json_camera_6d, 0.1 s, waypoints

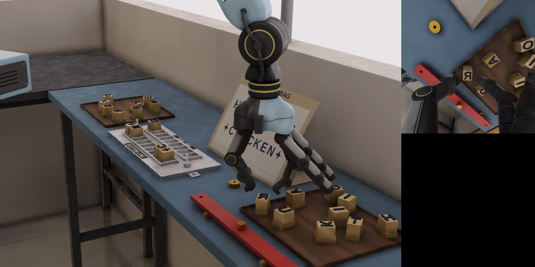R 124 96 1156, 3 95 32, 96 6 -26, 32, tips 0 -29 176, 30 125 157, 0 27 178, -30 125 157. Camera 535, 0 -95 -33
{"arm": {"position": [0.124, 0.096, 1.156], "rotation": [0.266, -0.314, 0.911, 0.963, 0.057, -0.262], "gripper": 0.032, "thumb": [0.000, -0.029, 0.176], "index": [0.030, 0.125, 0.157], "middle": [0.000, 0.027, 0.178], "ring": [-0.030, 0.125, 0.157]}}

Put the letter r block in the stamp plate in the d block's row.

{"arm": {"position": [0.123, 0.103, 1.160], "rotation": [0.252, -0.319, 0.914, 0.967, 0.052, -0.248], "gripper": 0.032, "thumb": [0.000, -0.029, 0.176], "index": [0.030, 0.125, 0.157], "middle": [0.000, 0.026, 0.177], "ring": [-0.030, 0.125, 0.157]}}
